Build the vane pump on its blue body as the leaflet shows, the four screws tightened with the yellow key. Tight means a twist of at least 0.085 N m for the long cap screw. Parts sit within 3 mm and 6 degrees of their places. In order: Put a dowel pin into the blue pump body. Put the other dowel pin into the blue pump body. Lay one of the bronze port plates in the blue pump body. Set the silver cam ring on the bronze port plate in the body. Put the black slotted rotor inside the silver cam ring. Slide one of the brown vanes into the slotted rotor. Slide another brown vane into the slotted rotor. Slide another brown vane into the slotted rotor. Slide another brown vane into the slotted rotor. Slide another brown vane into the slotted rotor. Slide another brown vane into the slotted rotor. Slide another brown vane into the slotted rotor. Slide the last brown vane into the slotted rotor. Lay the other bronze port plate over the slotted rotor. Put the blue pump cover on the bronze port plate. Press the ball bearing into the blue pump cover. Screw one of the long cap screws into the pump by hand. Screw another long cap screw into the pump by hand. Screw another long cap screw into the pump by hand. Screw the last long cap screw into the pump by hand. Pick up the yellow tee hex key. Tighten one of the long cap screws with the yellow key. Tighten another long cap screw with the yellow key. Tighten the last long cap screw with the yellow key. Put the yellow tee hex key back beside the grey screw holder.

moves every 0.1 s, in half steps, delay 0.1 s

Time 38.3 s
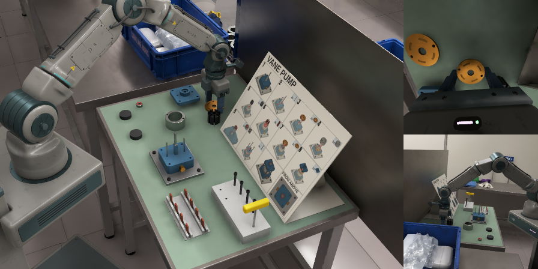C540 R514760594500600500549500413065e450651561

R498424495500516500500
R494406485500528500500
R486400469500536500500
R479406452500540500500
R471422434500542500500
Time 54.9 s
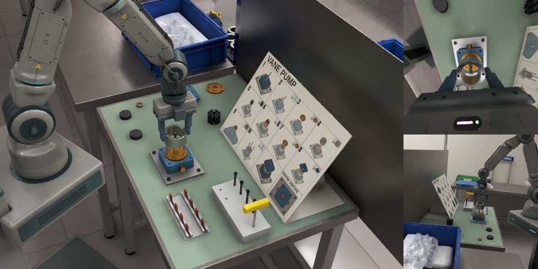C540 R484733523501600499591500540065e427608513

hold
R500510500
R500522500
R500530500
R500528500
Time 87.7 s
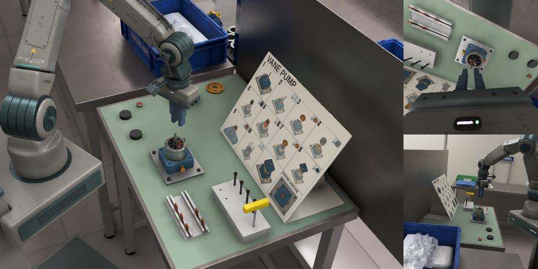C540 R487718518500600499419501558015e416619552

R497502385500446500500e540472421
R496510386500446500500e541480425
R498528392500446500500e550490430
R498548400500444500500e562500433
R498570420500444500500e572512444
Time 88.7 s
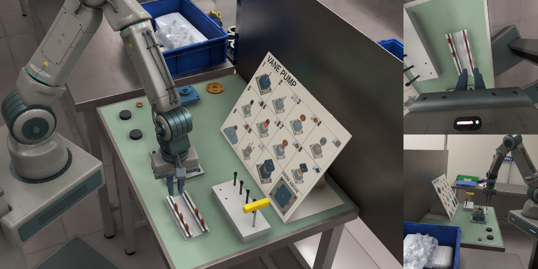C540 R486744475499600500406499465015e448620518

R500526500499490498500
R500514500
R500508500
hold
hold
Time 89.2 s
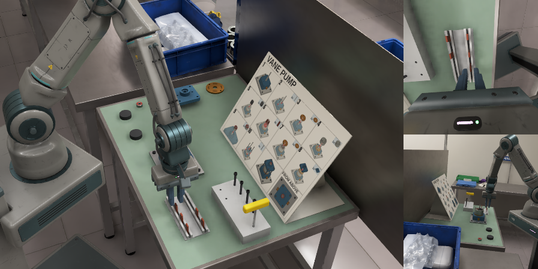C540 R486749475500600499409500459015e450621516

hold
R500512500
R502522499
R502520499503500501500
hold
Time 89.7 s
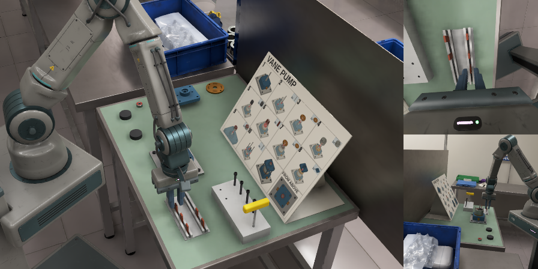C540 R486752475500600500409500459015e453623515

hold
hold
R501500502499500498485
hold
hold
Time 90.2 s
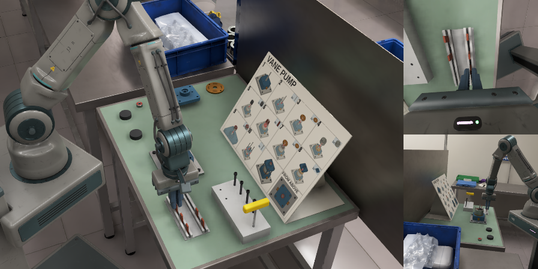C540 R486752475500600500409501459003e453623515

hold
R500486500
R500464500
R500438500500502500500
R500414500501506502500
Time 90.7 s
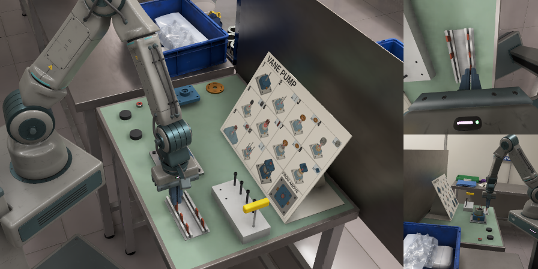C540 R486745475501600500409501459003e448619516

R498400501501510502500
R498394501498512501500e427462517
R498398514498514501500
R498408536501514502500
R497434563501514502500
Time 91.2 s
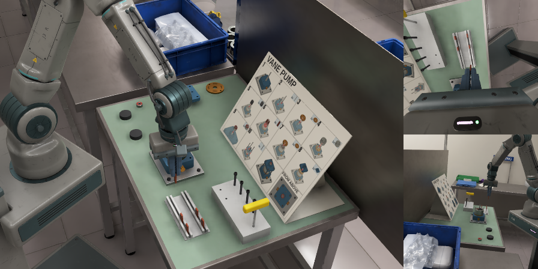C540 R486721477500600500405500469003e432611519

R498470589498514501500
R497494606498512501500
R496502611500512500500
R496500609503514501500
R495500607501514502500e470510546
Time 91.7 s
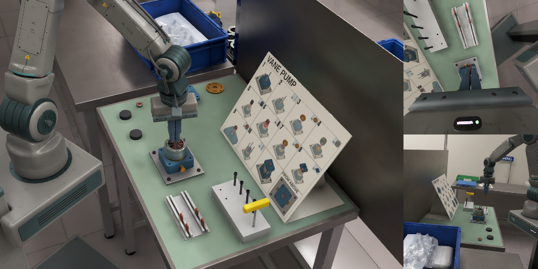C540 R485715502500600500402500480003e417607526

R497504606500514500500e474514551
R496512605500514500500e480516553
R497528582502512499500e495520548
R499554546502510499500e517524543
R499562518500508500500
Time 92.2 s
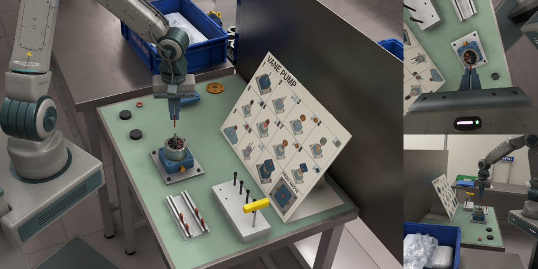C540 R484719527500600500400500492003e412611539

R502552504500506500500
R500536500500504500500
R499524498
R500516500
R500510500
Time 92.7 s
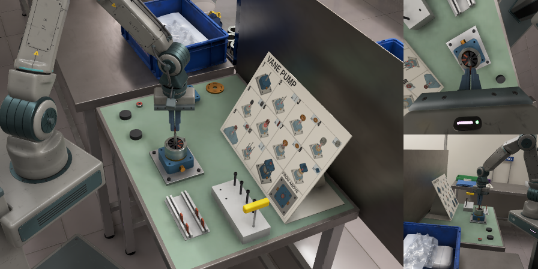C540 R484731528500600500400500496003e418616545

R500506500
hold
hold
hold
R501504497
R500508496
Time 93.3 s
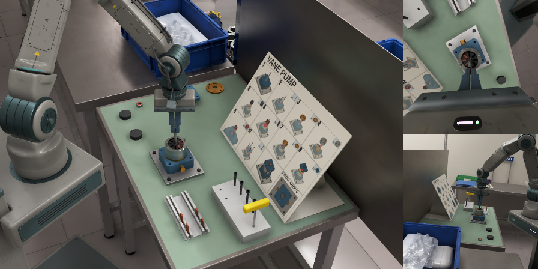C540 R484732528500600500400500496003e419617546

R500510496499500498500
R499510498
R500506500
hold
hold
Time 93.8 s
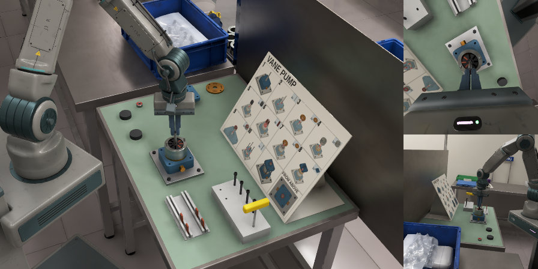C540 R484734527501600499400501496003e420617546

hold
R500512500
R500522500
R500528500
R500524500
R499516498
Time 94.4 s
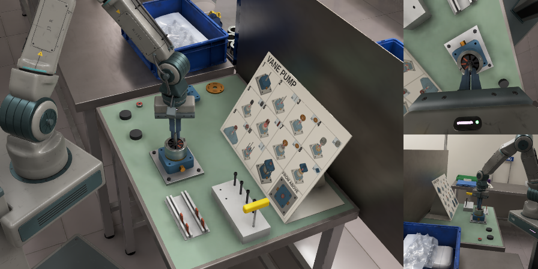C540 R484738527500600499400500496003e424619547

hold
hold
hold
hold
R500498500500500500510
R500498500500500500507
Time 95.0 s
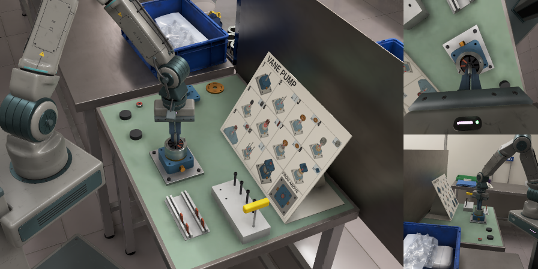C540 R484740527501600499400501496012e424619547

R500500500
hold
R500488500
R500464500
R500434500
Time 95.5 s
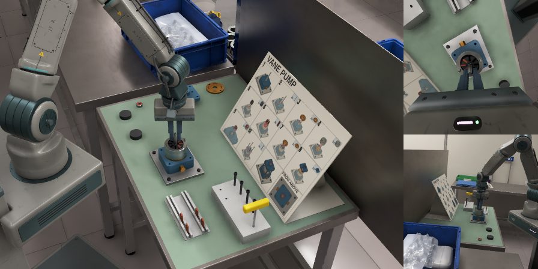C540 R484736527501600499400501496010e422618546

R500410500
R505412481500498500505
R515434445500494500500
R525464413501488502500
R531486397501484502500
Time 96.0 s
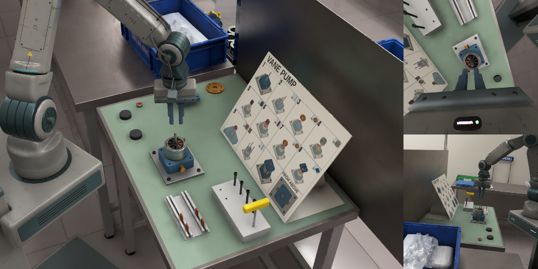C540 R487718517501600500400501492015e416611536

R531498392500484500500
R530500390500484500500
R529506391500484500500
R529514393500484500500
R530530399500484500500
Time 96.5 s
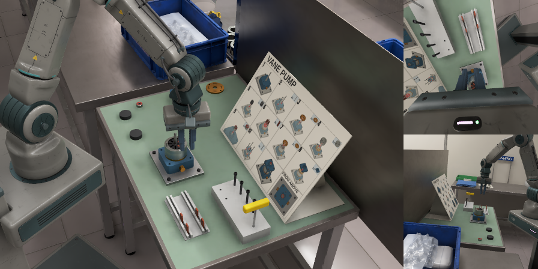C540 R495719489500600500403500477015e431612526

R527548407499484498500e582534473
R521570423497484499500e580540473
R513588446497484499500e577544472
R509592470500486500500e566542475
R503580488500488500500e551536482
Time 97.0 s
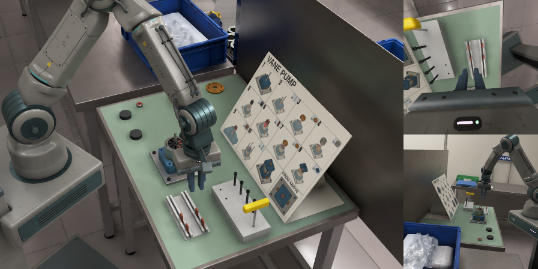C540 R500736471500600500407500464015e449621520

R501560497500490500500
R498540501
R498526501
R501514502
R500508500
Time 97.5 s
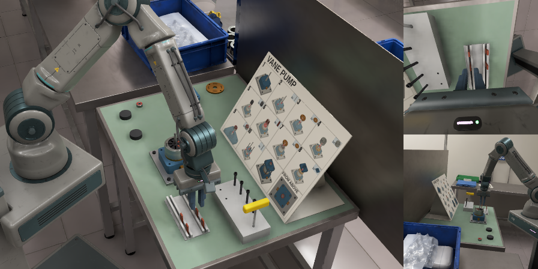C540 R500748471499600500409500459015e458627516

hold
R500500500
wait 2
R500514500499498498500
R500524500
R500520500
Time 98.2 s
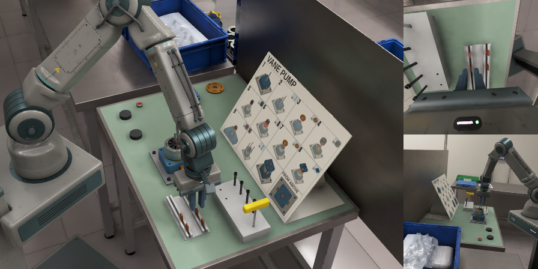C540 R500750471500600500409500459015e459628516

hold
hold
hold
R500500500500500500485
hold
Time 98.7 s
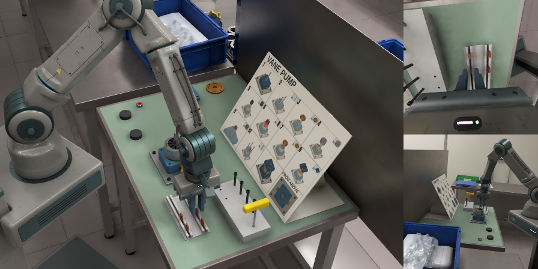C540 R500752471500600500409500458009e460629515

hold
hold
R500486500
R500462500
R500434500500498500500
R500410500500494500500
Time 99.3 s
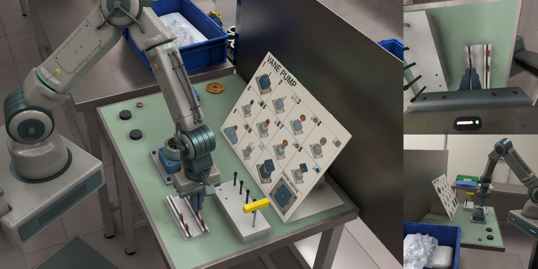C540 R500747471500600500409500458003e456625516

R498394501500490500500
R497388503501488502500
R493398518501486502500
R486416543500486500500e428462514
R475444572500486500500e426466520
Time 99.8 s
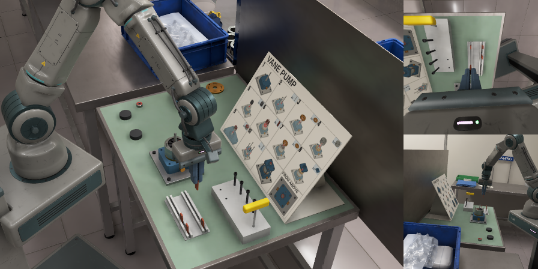C540 R499720473501600500414501449003e437613518

R468474595501488502500
R465494603501488502500
R464502606500486500500
R463502608500486500500
R464500608500488500500
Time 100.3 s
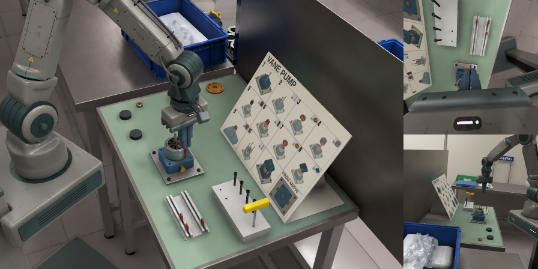C540 R491715496501600500420500440003e422607521

R464500606501488502500
R464502606501486502500
R469520588501486502500
R481552556500488500500
R493568525500492500500
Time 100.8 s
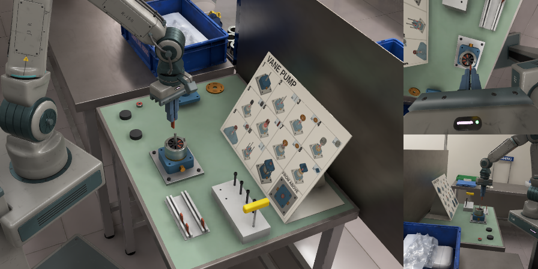C540 R482717523500600500428500431003e412605523

R499558507502494499500
R498540501
R500526500500498500500
R500518500
R500512500
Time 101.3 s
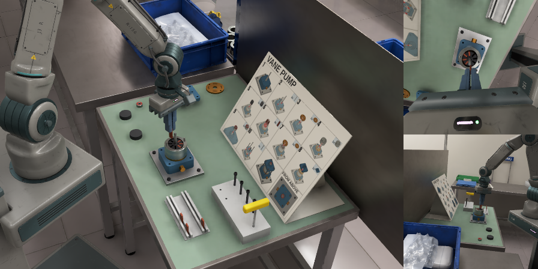C540 R481730527500600500432500427003e419610531

R500506500
hold
hold
hold
R499504498500498500500
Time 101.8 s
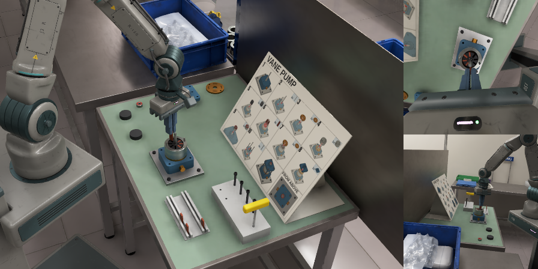C540 R481732527500600500431500427003e420610532

R500508496499498498500
R501510497499498498500
R500508500
R500504500
hold
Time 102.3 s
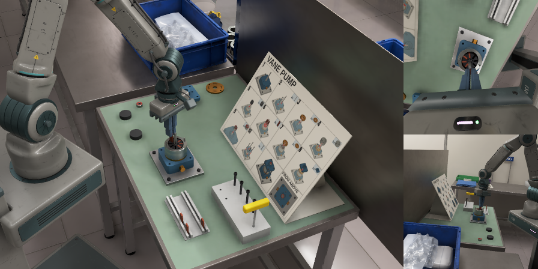C540 R481734526501600499433500426003e421610532

hold
R499512498
R499524498
R500528500
R500526500
R500516500
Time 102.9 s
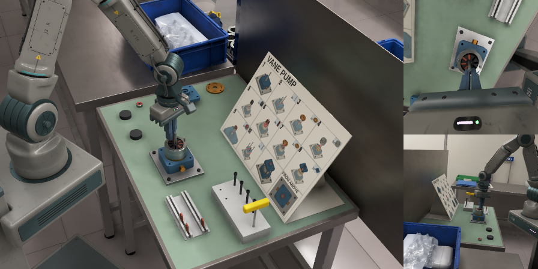C540 R481738526501600499432500426003e425613534

hold
hold
R500500500500500500510
R500500500500500500507
hold
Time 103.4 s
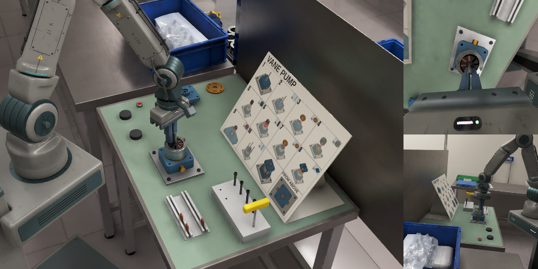C540 R481740526501600499432500426013e425613535

hold
R500496500
R500474500
R500448500
R500420500
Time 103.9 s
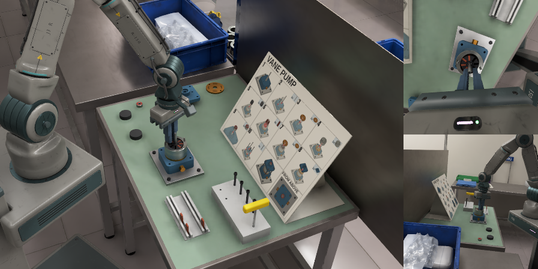C540 R481738526501600499432500426010e424612534

R501406493500500500505e440468452
R504422459500506500500e458474451
R512450423500510500500e487484455
R517478399501514502500e510494467
R517494390501516502500e524502481
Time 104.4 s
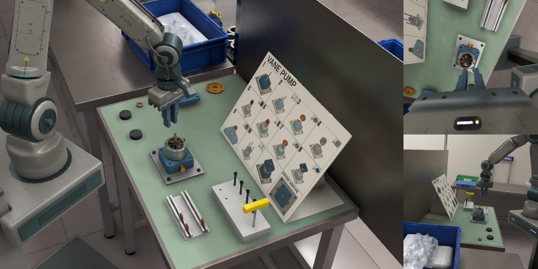C540 R483718515501600500429501430015e414605521

R515500386500518500500
R517502385500518500500
R518510387500516500500
R518520392498516501500
R516538397498516501500
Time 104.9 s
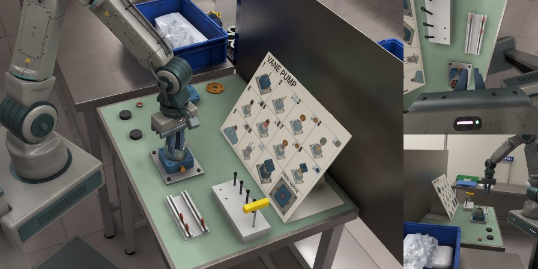C540 R487719485500600501419501441015e426608518

R514556408500516500500
R511580430499516498500
R508594453499516498500
R503588477498514501500
R500572491500512500500
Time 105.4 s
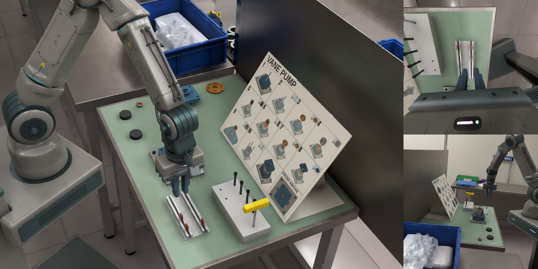C540 R490738466500600500411500454015e449620513

R498552501499508498500
R498534501
R501520502
R501512502
hold
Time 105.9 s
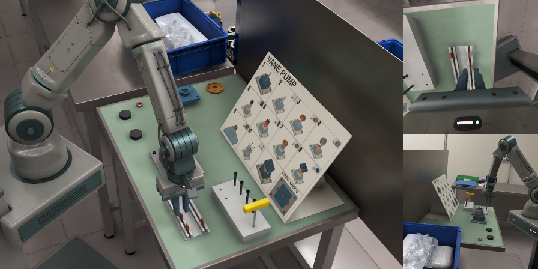C540 R490749466500600500409500458015e455624511

hold
hold
R500512500500502500500
R500524500
R500520500
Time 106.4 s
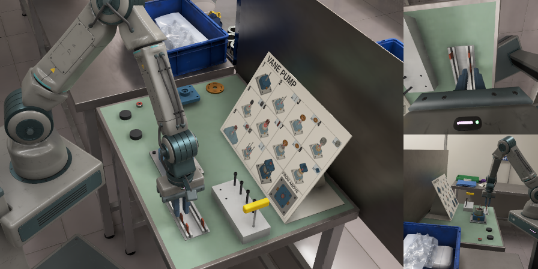C540 R490751466500600500409500459015e455624511

hold
hold
R500500500500500500485
hold
hold
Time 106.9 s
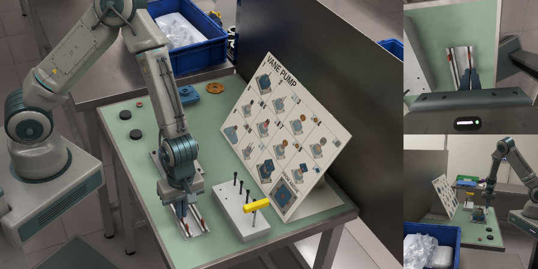C540 R490752466500600500409500459003e457625511

hold
R500496500
R500476500
R500452500500498500500
R498424505500482500500
R497406512500464500500e432452515
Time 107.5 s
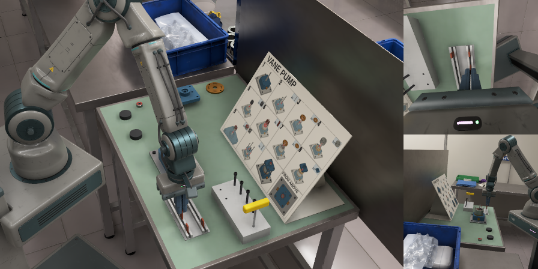C540 R490743466500600500411500455003e450620512

R493410538500452500500
R488428567501448502500
R483460591501446502500
R482486602500446500500
R482498608500446500500
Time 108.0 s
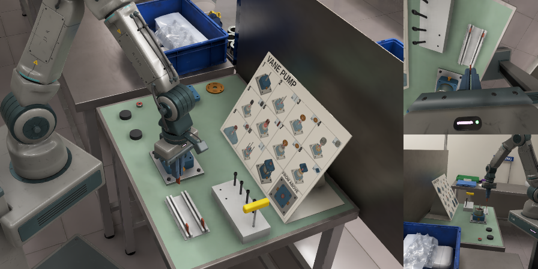C540 R487728482500600500437500422003e433610515

R480500609500446500500
R480500607500448500500
R481500607500448500500
R484500597501452502500
R486502583501460502500
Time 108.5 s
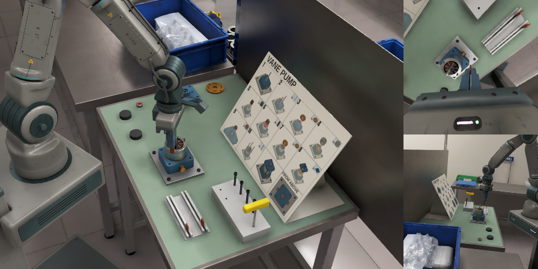C540 R482728513500600499485499401003e420606519

R490506561502470499500
R493510543502478499500
R496514526500488500500
R499514513500494500500
R500512504
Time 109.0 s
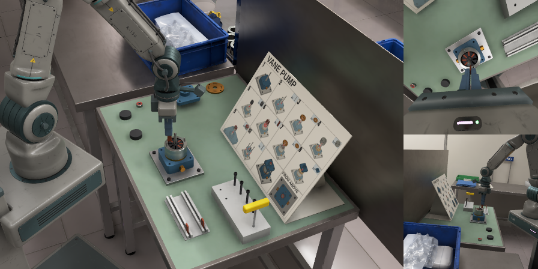C540 R480730523500600500503500400003e420607522

R497510499
hold
R500502500
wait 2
R502502499500498500500
R504506498500496500500
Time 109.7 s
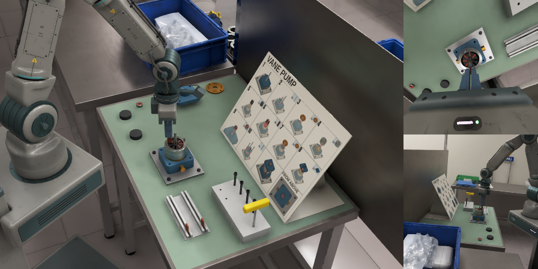C540 R480732523500600500503500400003e421607523

R504508498
R502508499
R500506500
hold
hold
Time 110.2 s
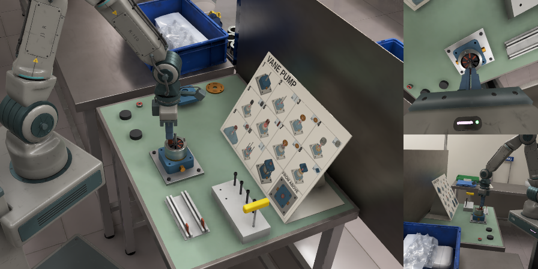C540 R480734523500600500505500400003e423608524

hold
R500508500
R500516500
R500514500
hold
hold
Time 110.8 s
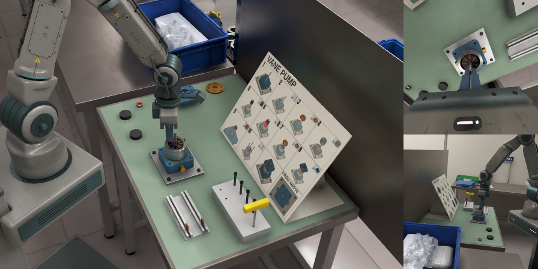C540 R480736523500600500505500400003e424609525

R500498500500500500510
R500500500500500500507
hold
hold
R500496500
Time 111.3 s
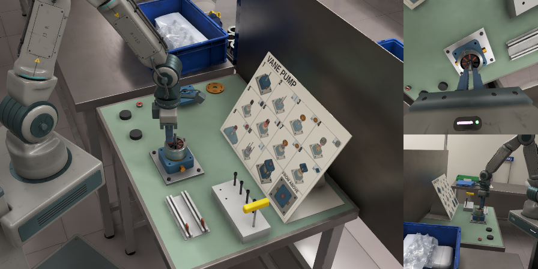C540 R480736523500600500505500400010e424609525

R500476500
R500454500
R499428498
R504416489500504500505
R516434458500516500500
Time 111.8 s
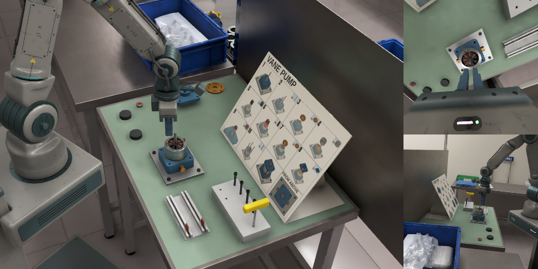C540 R480724523501600500505500400010e415604517

R530466424500532500500
R539488404500540500500
R540498402500542500500
R540500402500542500500e548516514
R540502402498542501500
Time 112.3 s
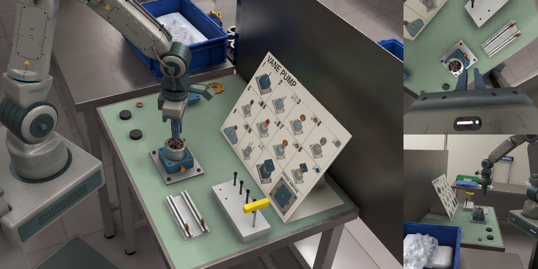C540 R489718502501600500474501403015e421606515

R538504402498544501500
R537508401500544500500
R538518402500542500500
R536530408500542500500
R534548417499542498500
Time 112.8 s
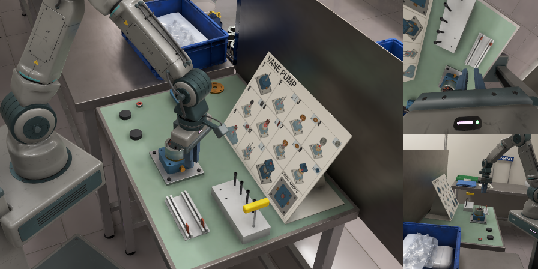C540 R498719478500600500442500419015e435612516

R528564429499542498500
R519582450500542500500
R513588470500540500500
R505578487498532501500
R500560496497524499500
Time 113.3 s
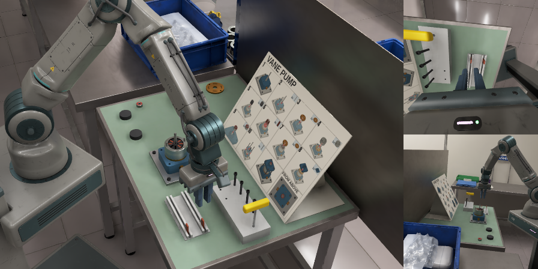C540 R504740461500600500414500449015e459627512

R498540501499516498500
R498526501500510500500
R501516502
R501510502
R500504500
